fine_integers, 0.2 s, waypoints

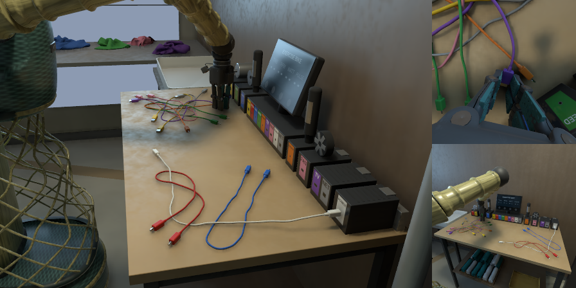R 782 -10 23, 0 0 -100, 80 60 0, 19. Base. Camera 564 -1401 523, 13 89 -43, 99 -13 2
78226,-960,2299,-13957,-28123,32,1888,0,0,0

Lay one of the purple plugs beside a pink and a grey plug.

77585,-577,4533,-13996,-28119,27,34,20,0,9
